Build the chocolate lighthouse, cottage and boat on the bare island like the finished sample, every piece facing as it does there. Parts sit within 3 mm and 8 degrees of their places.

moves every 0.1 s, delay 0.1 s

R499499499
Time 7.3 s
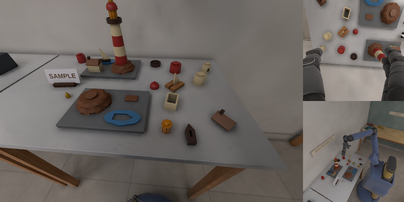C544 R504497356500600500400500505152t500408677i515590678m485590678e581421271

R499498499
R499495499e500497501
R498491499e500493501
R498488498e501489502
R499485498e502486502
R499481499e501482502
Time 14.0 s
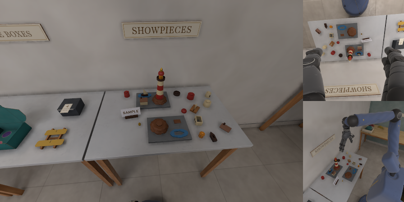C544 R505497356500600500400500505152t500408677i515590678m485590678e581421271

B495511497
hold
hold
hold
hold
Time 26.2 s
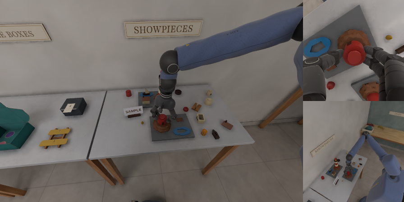C544 R515640357498600499411499545045t500466676i515534678m485533678e616514348

R499504499
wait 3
Rt500506499i500495499m500496500
Rt500499500i500499500m500499500
Rt500498500i500501500m500501500
Rt500497500i500503500m500503500
Rt500497500i500504500m500504500
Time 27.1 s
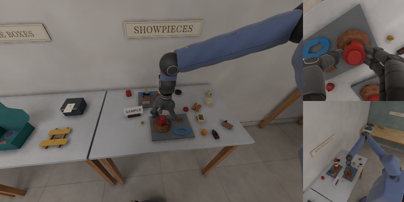C544 R515641357498600499411498545049t500464677i515536678m485534678e615514348

Rt500494500i500506500m500506500
R499499499i500504500
Ri500502500
hold
hold
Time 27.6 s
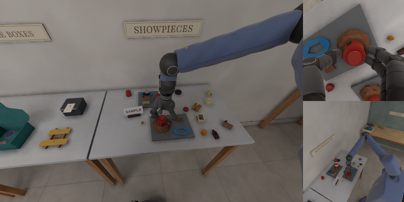C544 R515642357498600499411498545060t500458676i515541678m485540678e616515348

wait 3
R499498499
R499491499t500498500i500502500m500503500
R499480499e502486494
R502473501500497500500m500502500e506480490
R508470504500492499500
R514476508500485499500
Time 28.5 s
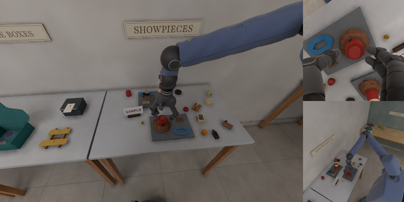C544 R516633357498600500409498542064t500456676i515542678m485543678e617509346

R517486510500477500500
R520493512500472500500
R524496514500470499500e517495488
R528497516500469499500e518494486
R530497517500469499500e520497486
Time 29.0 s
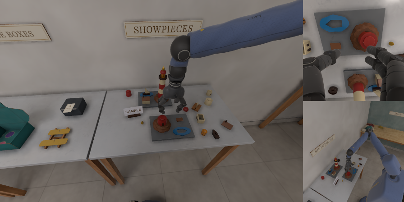C544 R527627364499600499400499496064t500456676i515542678m485543678e625504339

R533498518500470500500e521499485
R536500520500469500500
R538500522501469500500
R538501522501469499500
R539503522501469499500e516499487
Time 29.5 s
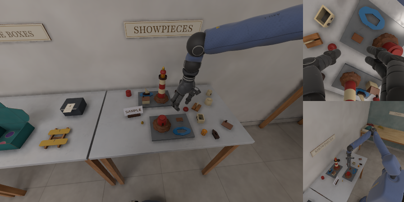C544 R549628377499600498422498437064t500456676i515542678m485543678e638503329

R540504522501469499500e515499487
R541503523501469499500e515501488
R541504523501469499500e514502489
R541505523501469500500e511502491
R540505523501469500500e513512493
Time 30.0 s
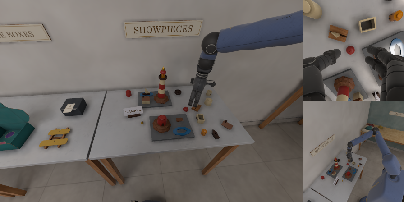C544 R572631390500600499470499405064t500456676i515542678m485543678e645502322

R538505522501470499500e516519494
R537507520501470499500
R535506520501469500500
R533505519501469500500e509515498
R531505517501469499500e508516499
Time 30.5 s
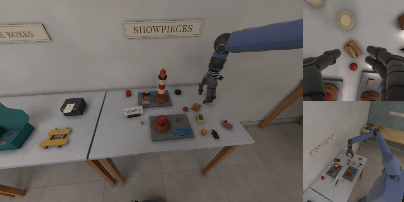C544 R592635402500600499527499404064t500456676i515542678m485543678e652509319

R528506515501469499500
R524505514501469500500e503510501
R519504511500470500500e505515501
R516505508500473500500
R513507507501478500500
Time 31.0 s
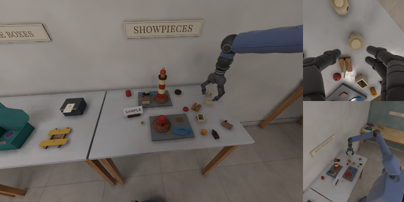C544 R605638409500600499574500433064t500456676i515542678m485543678e654514319

R508504505501487499500
R502501501501495499500
hold
R499498498500500500500
R499498499
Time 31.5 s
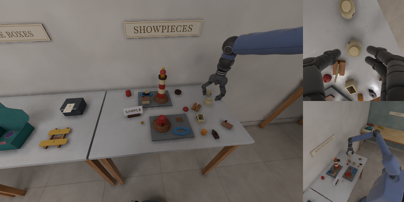C544 R607640410500600500582500443064t500456676i515542678m485543678e654514319

hold
R498500499500496500500
R498502498500490500500
R498506497500486500500e503513502
R497510497500484500500e505518502
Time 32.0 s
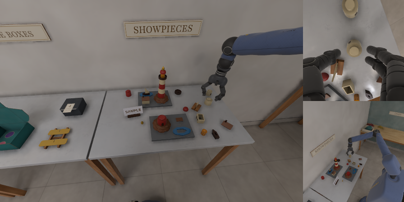C544 R607642410500600500589500454064t500456676i515542678m485543678e654516319

R498515498500488500500
R498518499500494500500
R499518499
R499514499
R499508499t500505500i500495500m500495500
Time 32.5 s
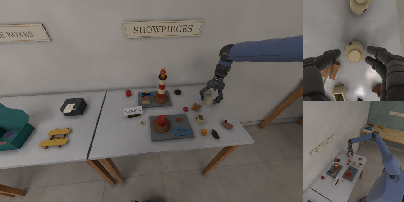C544 R606651410500600499593500464064t500456676i515542678m485543678e654522321

hold
R499499499t500505500
R499498499t500505500i500496500m500495500
Rt500505500i500495500m500495500
Rt500505500
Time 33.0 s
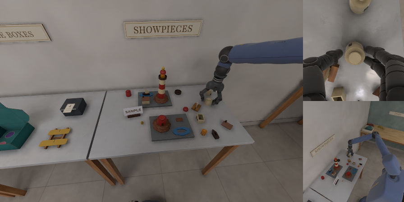C544 R606653410500600500593500464051t500463677i515537678m485537678e654523321

Rt500505500i500496500m500495500
Rt500505500i500496500m500495500
Rt500505500i500500501
Rt500502499i500499500m500499500
Rt500505498i500496499m500497499
Rt500509497i500492498m500493498
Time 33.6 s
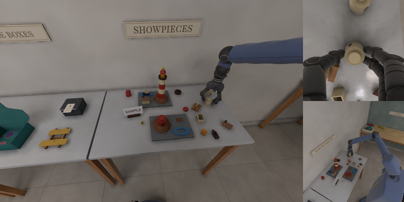C544 R606653410500600500593500464043t500467677i515534678m485532678e654523321

R499493499t500510497
R498482499501502500500i500492498m500493498
R495471497501505500500
R490464494500510500500t500509498
R486465492499517500500
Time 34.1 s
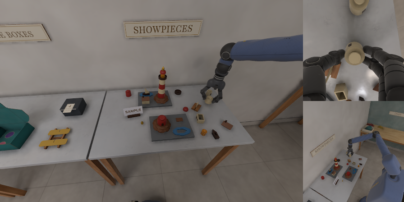C544 R605644409500600501591501459041t500469676i515532678m485531678e655519319

R483471490499525499500e498492499
R480477489500530499500e498494500
R476479487500532500500e498495500
R473481485500532500500
R470483484500533500500e494492503
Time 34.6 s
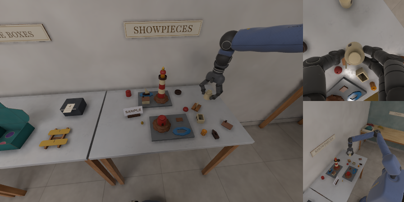C544 R595631403500600500560500420041t500469676i515532678m485531678e655514317

R468485483500533500500e490485504
R465486482499532500500e491489505
R463488481499532501500e492498507
R462490480500533501500e488492508
R461492479500533500500e486486508
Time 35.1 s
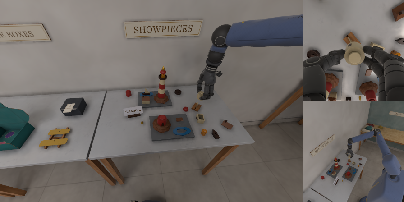C544 R577624394500600500502500400041t500469676i515532678m485531678e650507320

R459493478500532500500e485491511
R459495478499532500500e488500512
R459496479499532501500e486500513
R459497479500533501500e480487511
R460497479500532500500e478487512
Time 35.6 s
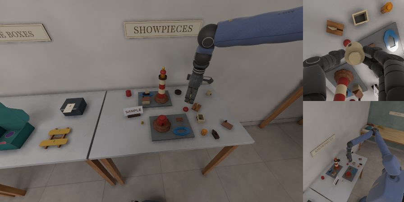C544 R557622384500600500449501414041t500469676i515532678m485531678e643504325

R460497479500532500500e481497514
R461499480499532501500e483504515
R463500481499533501500e483505515
R466500482500533501500e483507515
R468500483500533500500e483507515
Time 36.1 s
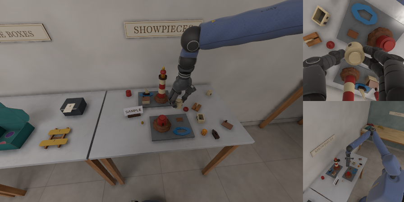C544 R535622372500600500406500465041t500469676i515532678m485531678e629501335

R470501484500532500500e483506514
R473502486500532501500e485507512
R477501489500531501500e484497508
R481502490500529500500e483489505
R484503491500523500500e486495505
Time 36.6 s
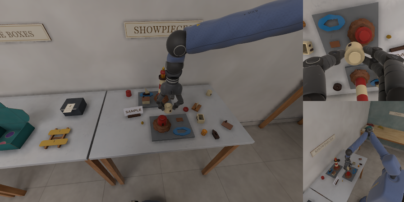C544 R522624365500600500402500518041t500469676i515532678m485531678e620501340

R489503494500515501500e494503504
R495501498500507501500
hold
hold
hold
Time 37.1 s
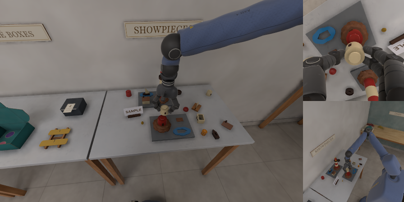C544 R517625363500600500409500542041t500469676i515532678m485531678e616500342

R496500493
R494502487501501500500
R494504485
R494504486500501501500
R495503490
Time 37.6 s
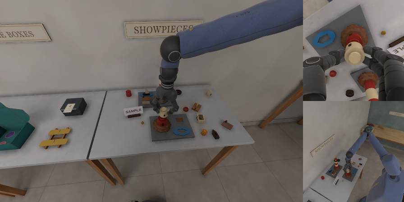C544 R516627358500600501409499542041t500469676i515532678m485531678e615501343

R497503494
R498503497
R499503499
R499504499
R499505499
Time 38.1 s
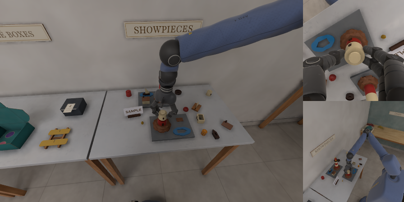C544 R515629356499600500410499543041t500469676i515532678m485531678e615503344

R499505499
R499504500
R499502499
hold
hold
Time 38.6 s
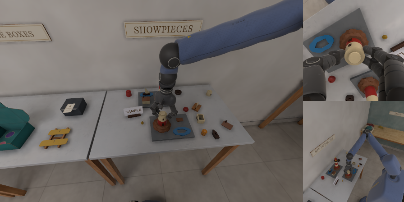C544 R515632357499600501410499543040t500469676i515532678m485531677e615505345

hold
Rt500505499i500496499m500497499
Rt500499500i500499500m500499500
Rt500498500i500501500m500501500
Rt500497500i500503500m500503500
Rt500497500i500504500m500504500
Rt500494500i500505500m500505500
Rt500495500i500503500
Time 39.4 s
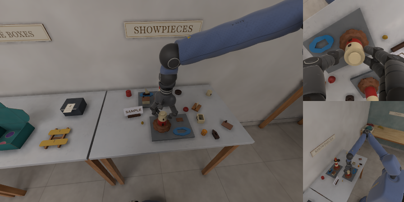C544 R515632356499600500410499543050t500463676i515537678m485536678e615505345

hold
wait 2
R499498500
hold
R499491499t500498500i500502500m500503500e501493496
R499480498
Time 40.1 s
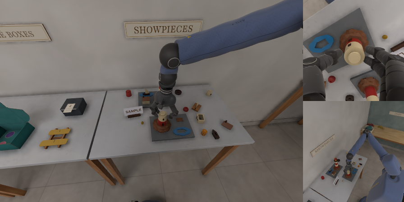C544 R515632357499600500410499543055t500460676i515538678m485538678e615503344

R497472502501497499500
R493472508500491499500
R489479513500483500500
R486489516500476500500e489491501
R484496520500471500500e483494505
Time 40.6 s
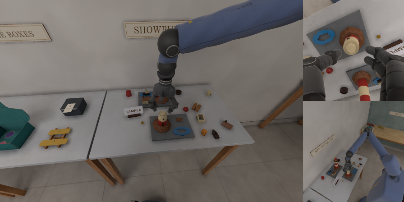C544 R512620360499600501405499530058t500459676i515540678m485540677e613496342

R481499523500469500500e479497508
R478501526500468500500e476499510
R476502529500468500500e472500511
R473503532501468500500e468499511
R471505533501468500500
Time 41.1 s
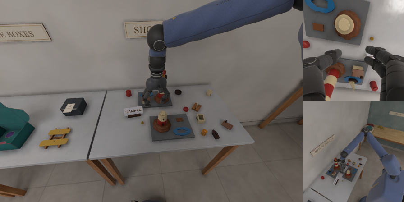C544 R501620375499600499406499467059t500459676i515540678m485540677e596493347

R470506534501468500500
R469508536501469500500
R467509537501468500500e455503511
R466509538501468500500e453502509
R466509538501469500500e452504508
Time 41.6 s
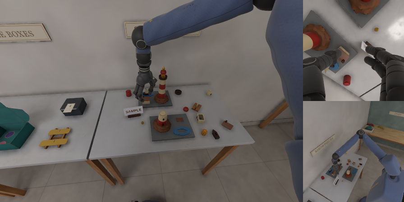C544 R484625395500600498442499419059t500459676i515540678m485540677e572494353

R467510537501469500500e451507507
R467510536502468501500e451508505
R467511536502468501500e450510504
R468511534502468500500e449511502
R469511532501468500500e454520504
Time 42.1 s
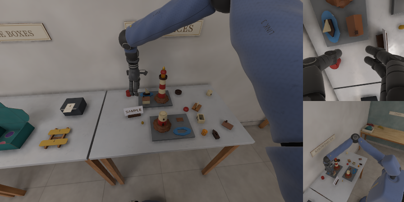C544 R467631416500600499497499400059t500459676i515540678m485540677e545497355

R471510530501468501500e463531508
R475510527502468501500e471536509
R479510523502469500500e474537508
R481509519501469500500e475538507
R484508515501473500500e479531504
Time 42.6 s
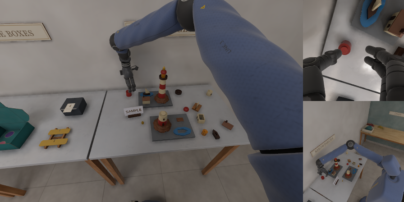C544 R453637431500600499554499416059t500459676i515540678m485540677e528514359

R488509511501479500500e482528503
R492506507501486500500e487521502
Re493511501
hold
hold
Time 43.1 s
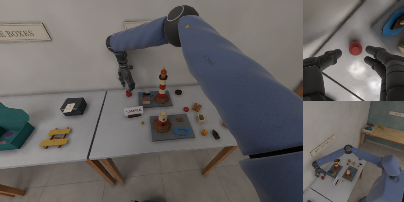C544 R449641436500600500576500435059t500459676i515540678m485540677e524521359

R500499499
R500503499
R500511497
R501517497
R501521497
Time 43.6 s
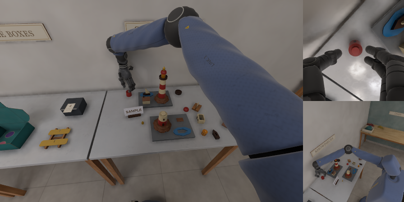C544 R449643436500600500575500434059t500459676i515540678m485540677e524523360

R500520498t500501500
R500516499t500504500i500497500m500497500
R500510499i500496500m500496500e498516502
Rt500504500i500496500
Rt500504500i500496500m500496500
